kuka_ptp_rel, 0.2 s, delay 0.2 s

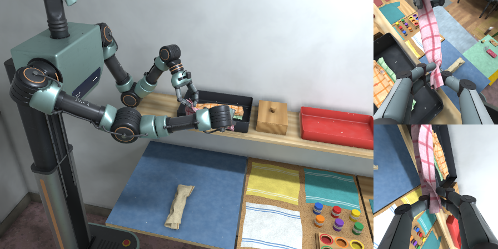R joints 57 -14 47 46 -89 -58, 667 88 1249, 3 82 -57, 26 54 80, 0, tips 0 -8 144, 12 8 146, -12 8 146. L joints 16 9 131 32 -111 67, 502 177 1242, 49 -36 -79, -67 -74 -9, 0, tips 0 6 144, 12 -7 146, -12 -8 146. Torso joints 930. Base. Camera 747 -1020 1975, -18 81 -56, 97 23 2

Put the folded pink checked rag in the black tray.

R: PTP_REL {A1 0.04, A2 0.00, A3 -0.09, A4 0.00, A5 0.04, A6 -0.03}
L: GRIP(0.4)
